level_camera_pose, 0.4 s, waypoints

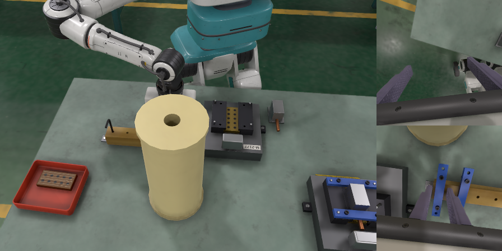R -45 738 595, 0 100 0, -100 0 9, 34. L 606 497 810, 0 100 0, -94 0 -34, 128. Base. Camera 790, 0 76 65, 100 0 0
R489684399500600500400500509034 L652624453500600500406500466128 B500500500

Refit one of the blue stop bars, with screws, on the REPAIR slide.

R489684399500600500400500509000
